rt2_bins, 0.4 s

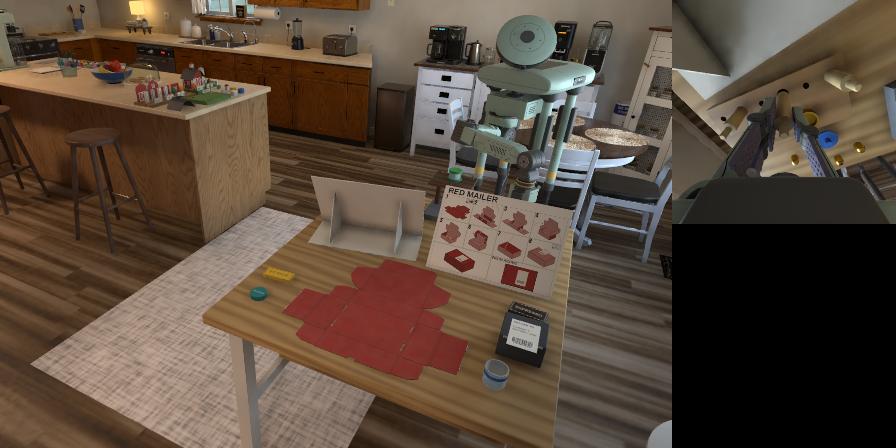R 684 380 126, 0 0 -100, -14 -99 0, 20. Base. Camera 2201 1062 927, -59 -65 -48, -75 66 2

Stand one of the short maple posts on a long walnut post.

0 121 80 175 128 128 128 230 128 128 128
